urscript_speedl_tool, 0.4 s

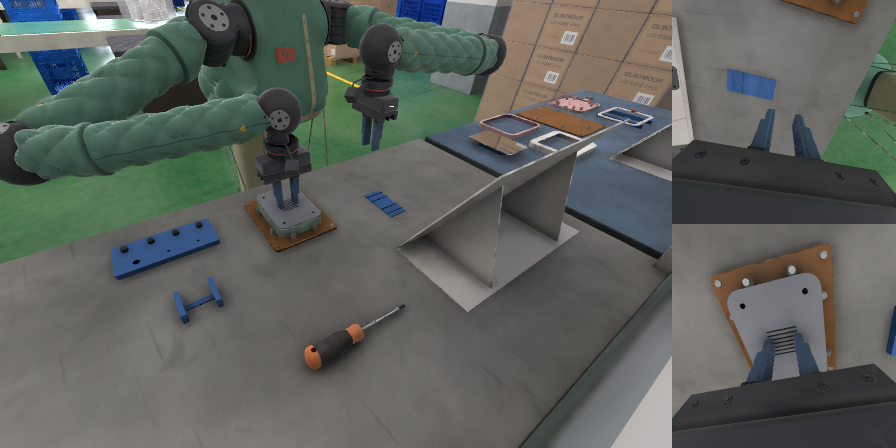R -103 423 589, 1 100 0, -83 0 -55, 28. L 96 331 718, 0 100 0, -56 0 83, 26. Camera 473, 2 64 77, 100 -3 0

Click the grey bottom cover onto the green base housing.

speedl(in_tool([0.002, 0.000, -0.016, -0.01, 0.00, 0.00]), a=5) # right
rq_move(191) # right
speedl(in_tool([0.001, -0.001, 0.001, 0.00, 0.00, 0.00]), a=5) # left
rq_move(196) # left
